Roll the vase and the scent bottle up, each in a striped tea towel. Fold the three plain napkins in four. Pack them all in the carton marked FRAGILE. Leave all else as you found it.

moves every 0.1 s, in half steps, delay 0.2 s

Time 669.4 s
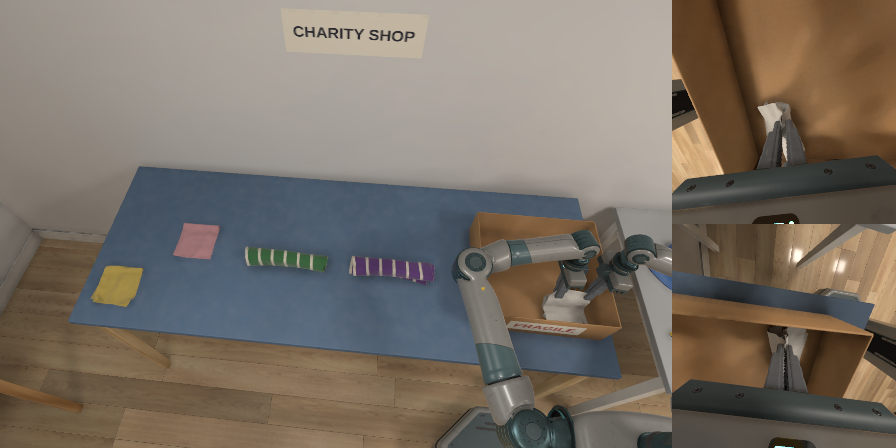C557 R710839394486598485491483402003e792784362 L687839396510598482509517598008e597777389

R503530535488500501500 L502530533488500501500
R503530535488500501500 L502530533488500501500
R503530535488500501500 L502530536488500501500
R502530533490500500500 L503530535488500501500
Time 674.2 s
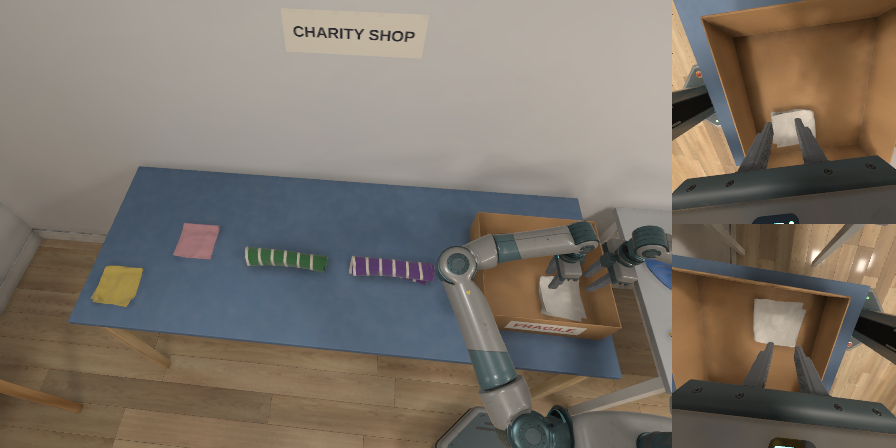C557 R699812395488599501490499401038e783767365 L671812397512599499509500600041e581760382

B500501500
B500503500
B500506500
B500510500
B500514500
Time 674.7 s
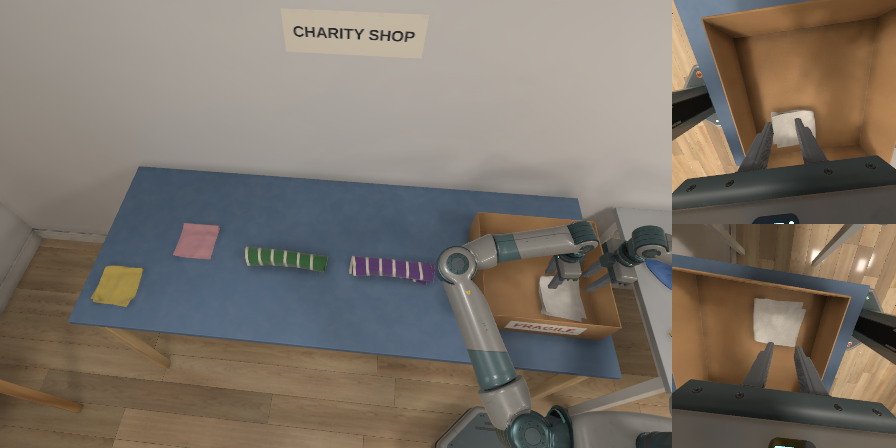C557 R698812395488599501490499401038e782767365 L670812398512599499509500600041e580760382

B500517500
B500520500
B500524500
B500527500
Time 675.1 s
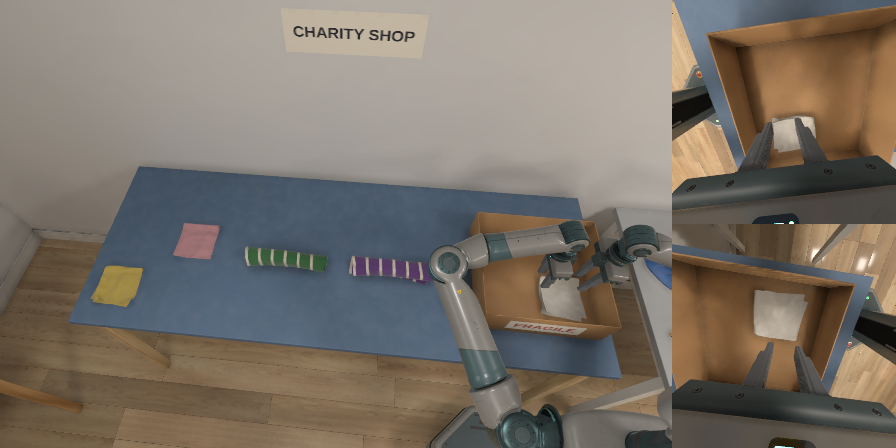C557 R690812396488599501490499401038e775767366 L663812398512599499509500600041e572760383

B500530500
B500533500
B499536500
B499539500
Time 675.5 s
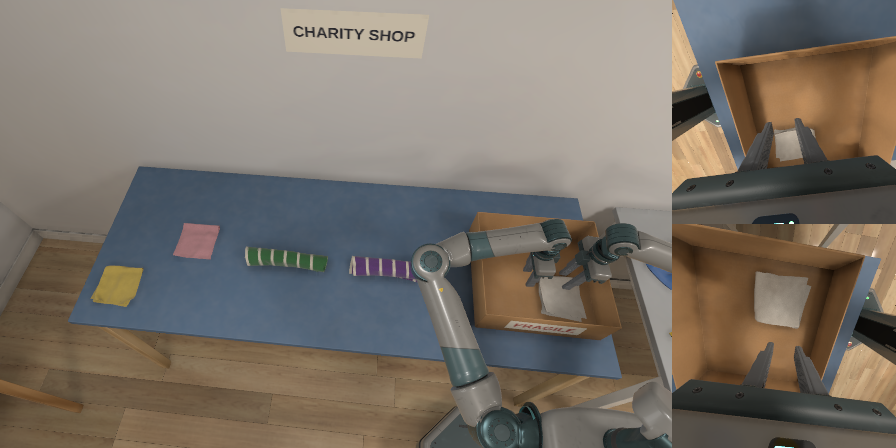C557 R677812397488599501490499401038e762767367 L650812400512599499509500600041e559760384

B500542500
B500545500
B500548500
B500550500
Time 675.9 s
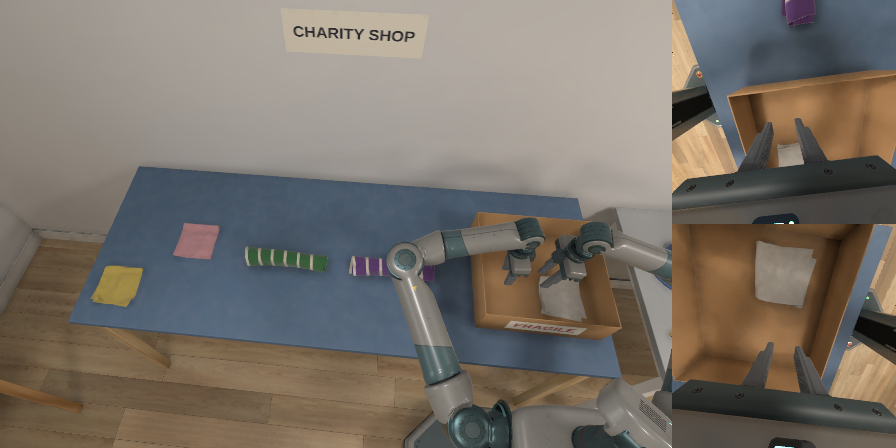C557 R659812398488599501490499401038e743767369 L632812401512599499509500600041e541760386

B500552500
B499555500
B499558500
B500560500
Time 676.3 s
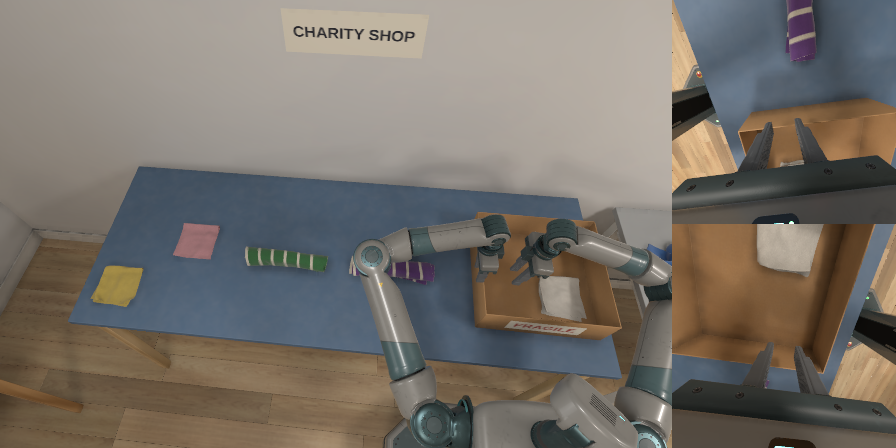C557 R636812401488599500490499401038e721767371 L609812403512599499509500600041e518760388

B500562500
B500564500
B500565500
B500567500
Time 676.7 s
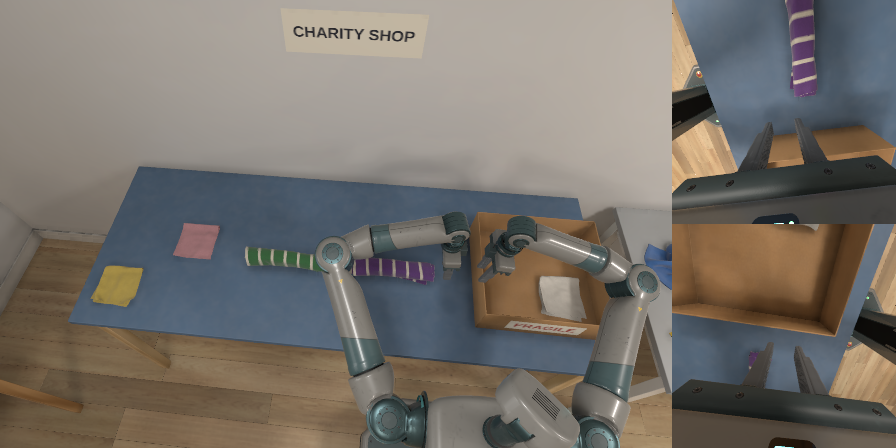C557 R609812403488599500490499401038e693767373 L581812406512599499509500600041e491760391

B499569500
B499570500
B499571500
B500572500
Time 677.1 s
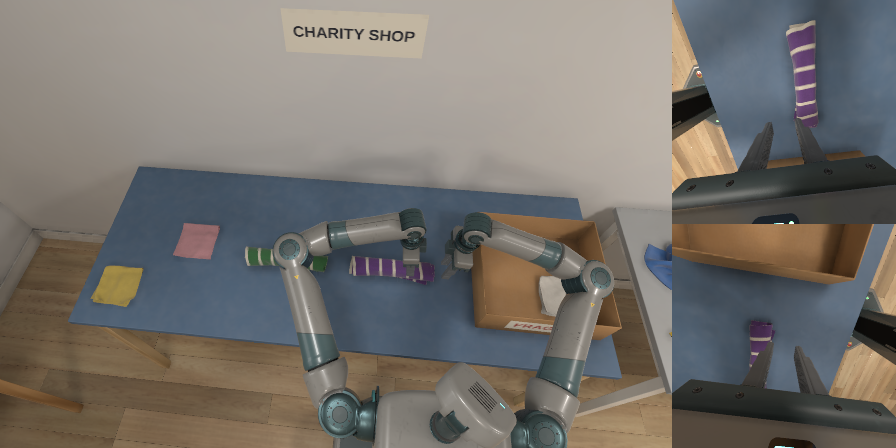C557 R579812406488599501490499401038e664767376 L551812409512599499509500600041e461760394

B500573500
B500574500
B499575500
B499576500
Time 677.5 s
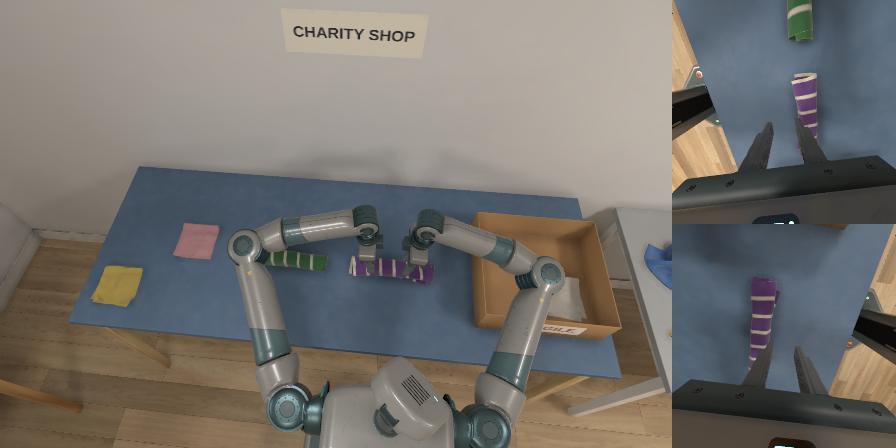C557 R547812409488599500490499401038e631767379 L519812412512599499509500600041e429760397

B500576500
B500576500
B499576501
B499575500
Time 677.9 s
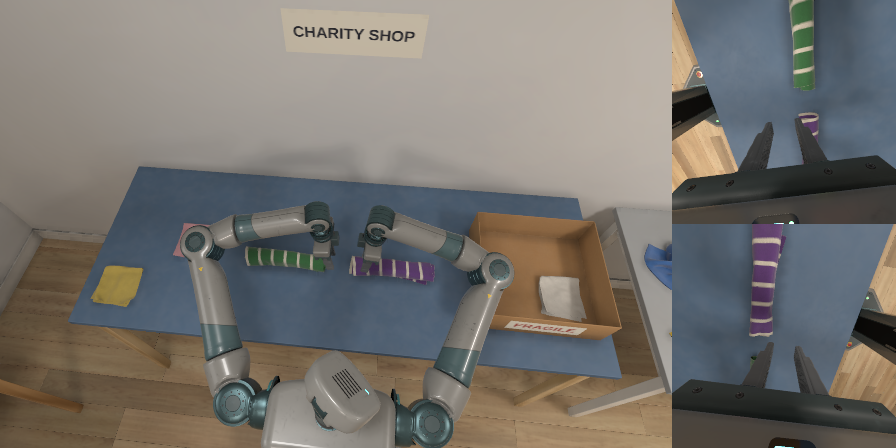C557 R518812412488599501490499401038e606767382 L490812415512599499509500600041e404760399

B500575500
B500575500
B500574500
B499573500
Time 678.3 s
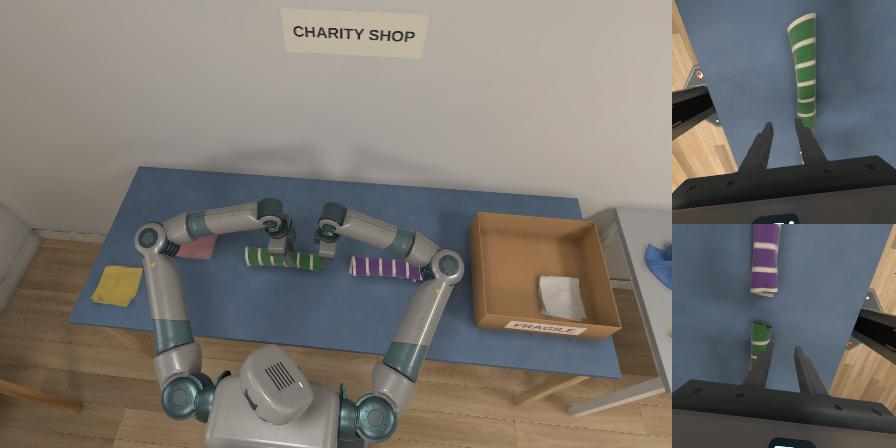C557 R485812415488599501490499401038e573767385 L457812418512599499509500600041e371760402

B499573500
B500572500
B500570500
B500569500
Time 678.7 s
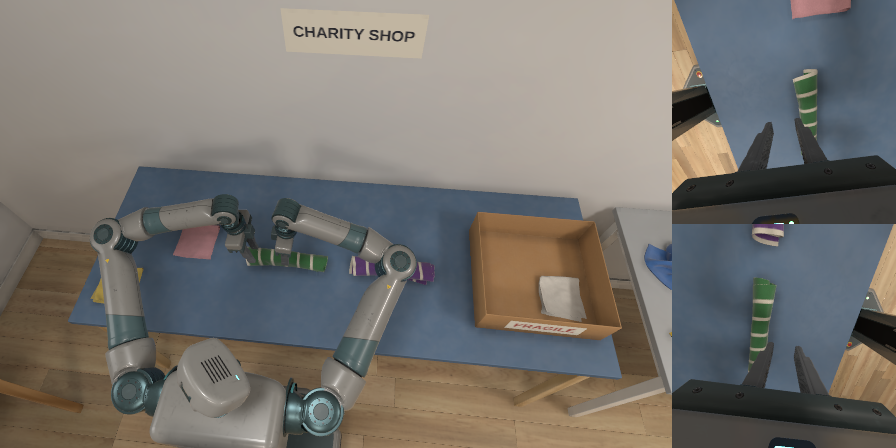C557 R448812418488599501490499401038e533767389 L421812421512599499509500600041e331760406

B500568500
B499566500
B499564500
B500562500
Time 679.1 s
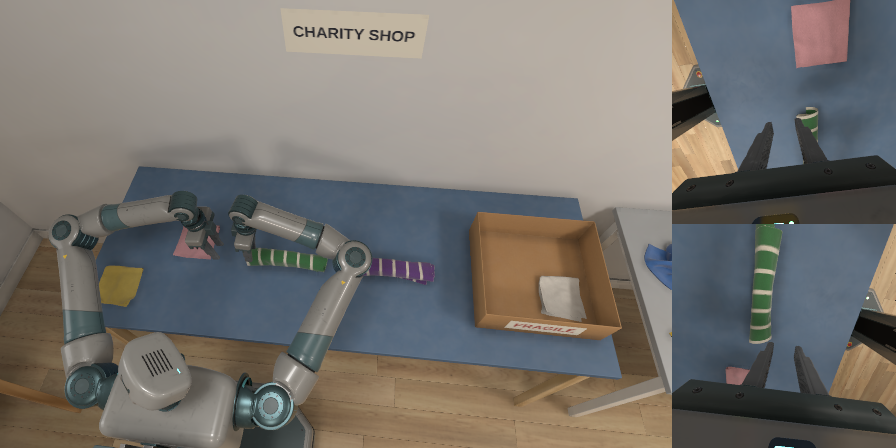C557 R422812421488599500490499401038e510767391 L395812424512599499509500600041e308760408

B500560500
B500558500
B500555500
B499553500
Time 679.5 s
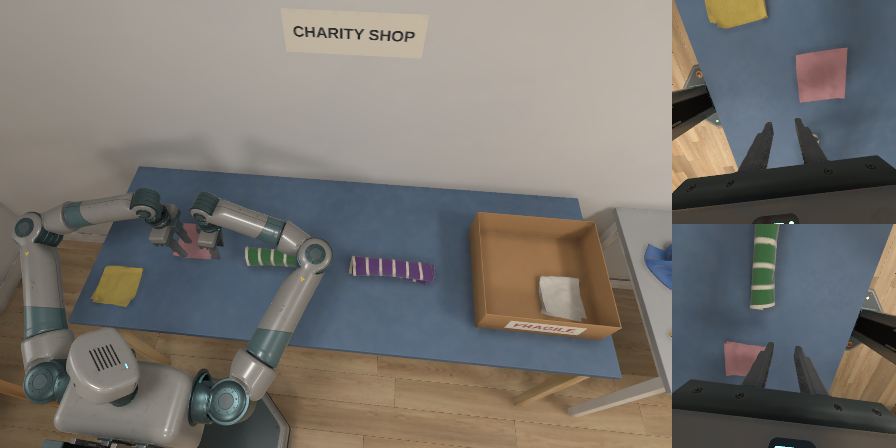C557 R392812424488599500490499401038e477767394 L364812427512599499509500600041e274760412

B499551500
B500548500
B500545500
B500543500
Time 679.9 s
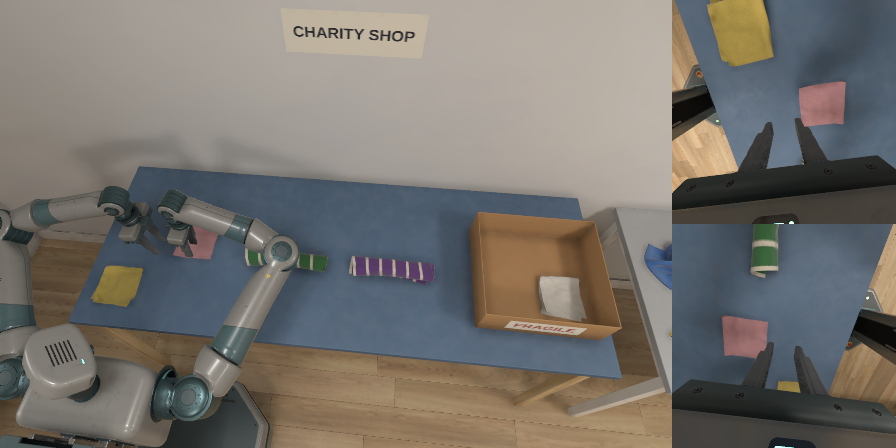C557 R369812426488599501490499401038e454767396 L342812429512599499509500600041e252760414

B500540500
B500536500
B499533500
L503498498 B499531500
